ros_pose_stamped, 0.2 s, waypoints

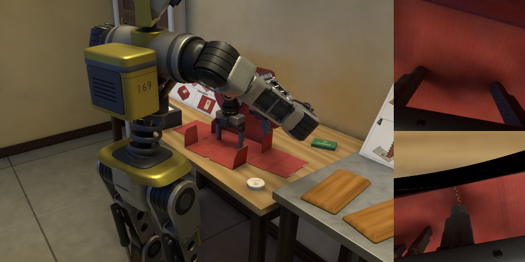R 468 -138 887, 23 -2 -97, -6 -100 0, 0. L 430 4 815, 0 0 -100, -7 -100 0, 100. Base. Camera -639 -742 1461, 69 59 -42, 65 -76 -1
right_pose: {position: {x: 0.4675, y: -0.1377, z: 0.8871}, orientation: {x: 0.993, y: -0.031, z: 0.115, w: 0.004}}
right_gripper: {position: 0.0000}
left_pose: {position: {x: 0.4304, y: 0.0044, z: 0.8149}, orientation: {x: 0.999, y: -0.034, z: 0.001, w: 0.000}}
left_gripper: {position: 0.0995}
base: {forward: 0.0000, left: 0.0000, turn_left: 0.000}

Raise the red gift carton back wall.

right_pose: {position: {x: 0.4699, y: -0.1386, z: 0.8806}, orientation: {x: 0.993, y: -0.032, z: 0.113, w: 0.004}}
left_pose: {position: {x: 0.4285, y: 0.0137, z: 0.8378}, orientation: {x: 0.999, y: -0.034, z: 0.035, w: 0.001}}
left_gripper: {position: 0.0865}
